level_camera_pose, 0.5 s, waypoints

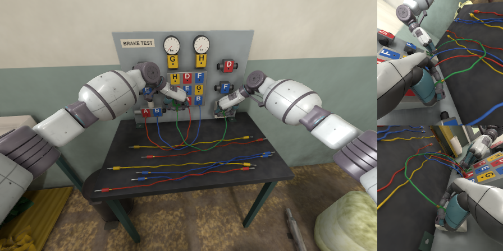R 196 481 709, -3 93 37, -99 0 -10, 0, tips 24 43 133, 27 71 135, 9 55 79. L -60 424 679, -4 93 36, -100 -1 -10, 0, tips 25 -43 134, 27 -71 135, 8 -56 78. Base. Head -3 38. Camera 556, 0 62 79, 100 0 0
R549620427497593537401500490000t500500500i500500500m500500500 L485606420496593536400499490000t500500500i500500500m500500500 B500500500 E500500

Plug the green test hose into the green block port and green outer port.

R549618430498597523401501490000t501506498i501493496 L485603423497597523401499490001t500494498i501507496m500501501
